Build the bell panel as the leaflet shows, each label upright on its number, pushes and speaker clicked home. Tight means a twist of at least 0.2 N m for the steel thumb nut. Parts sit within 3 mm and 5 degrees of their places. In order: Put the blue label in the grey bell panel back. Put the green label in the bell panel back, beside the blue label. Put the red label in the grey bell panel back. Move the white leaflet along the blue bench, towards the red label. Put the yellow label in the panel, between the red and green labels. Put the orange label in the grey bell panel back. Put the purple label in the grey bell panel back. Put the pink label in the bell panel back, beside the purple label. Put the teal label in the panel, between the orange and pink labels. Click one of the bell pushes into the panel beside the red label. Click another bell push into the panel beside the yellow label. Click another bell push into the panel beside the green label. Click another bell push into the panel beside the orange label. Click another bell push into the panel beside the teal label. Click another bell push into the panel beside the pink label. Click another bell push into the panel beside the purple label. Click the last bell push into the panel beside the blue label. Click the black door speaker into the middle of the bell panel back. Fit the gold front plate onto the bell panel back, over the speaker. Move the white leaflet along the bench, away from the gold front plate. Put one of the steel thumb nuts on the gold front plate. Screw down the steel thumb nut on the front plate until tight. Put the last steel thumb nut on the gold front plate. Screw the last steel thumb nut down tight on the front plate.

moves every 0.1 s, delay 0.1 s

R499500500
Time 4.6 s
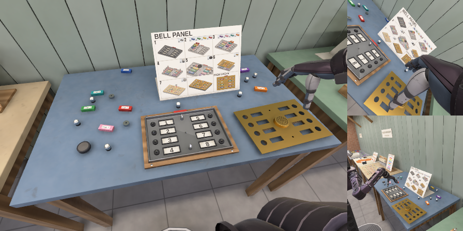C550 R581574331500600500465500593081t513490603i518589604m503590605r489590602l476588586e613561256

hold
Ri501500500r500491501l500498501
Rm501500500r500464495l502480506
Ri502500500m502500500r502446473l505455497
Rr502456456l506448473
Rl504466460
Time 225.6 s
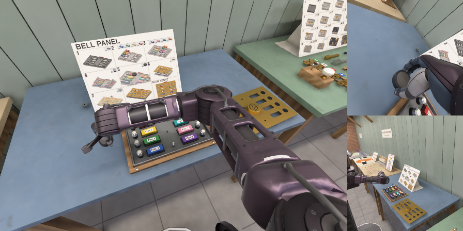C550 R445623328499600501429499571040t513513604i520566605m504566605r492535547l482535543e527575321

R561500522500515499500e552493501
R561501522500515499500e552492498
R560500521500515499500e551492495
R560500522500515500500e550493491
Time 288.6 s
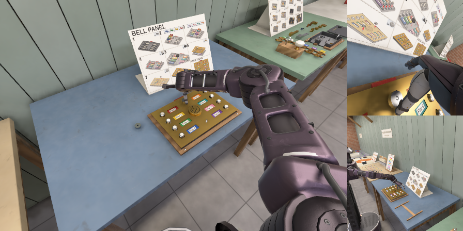C550 R515631395504599513525486596081t497488600i520589604m506589605r492534555l482533550e552562324

R508500487t511502502
R509499505t502500500e503498499
Rt499500500e496498501
hold
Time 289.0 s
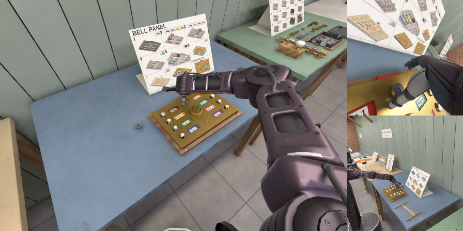C550 R517630392504599513525486596081t514490603i520589604m506589605r492534555l482533550e556561322

R499499499
hold
hold
hold
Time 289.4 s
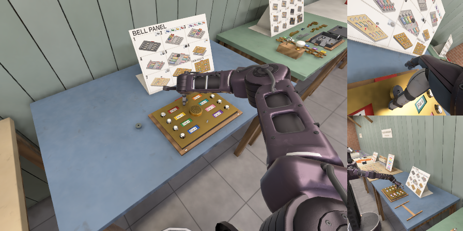C550 R517631392504599513525486596081t512489603i520589604m506589605r492534555l482533550e556561323

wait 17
R499498497499494500500t500512501i500491501m499492500
R498497496499488500500t500517501i500484501m499487500
R498496496498485499500t500516501i500485501m500487500
R499496496498485499500t500500501i500487500m500487500
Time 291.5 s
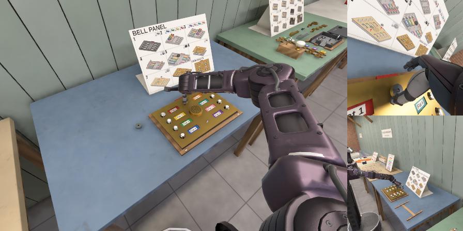C550 R517630391503599512516487598068t513498604i520577605m505580605r492534555l482533550e558561322

R499495497498484499500i500488500m500488500
R500496497498484500500t499497500i500495500m500488500
R499497496498484500500i500495500m500495500
R499498496498484500500t500499500i501500500
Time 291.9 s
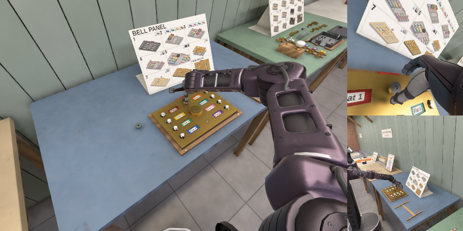C550 R517629390501599510496490599056t513497605i520566605m505565605r492534555l482533550e562559321

R498499495497484500500t500507501i500496500m500499500e505493499
R498499496497484500500t500505500i500498500m500498500
R498500496498485499500t500510499
R499501496498485499500t500508499
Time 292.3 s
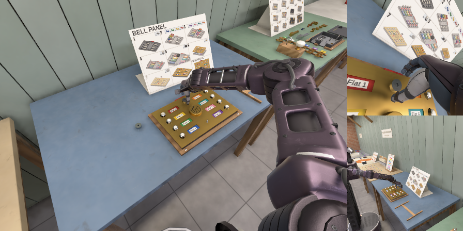C550 R516629389500600506472494596048t513503605i520563605m505564605r492534555l482533550e565556320

R499501495498485499500t500510499
R499502495497484500500t500505500i500498500m500497500
R498502495497484500500t501514499i499493499m500493498r500501498l500500499
R498503496498484499500t500503500i500499500m500499500r500500501l501500500
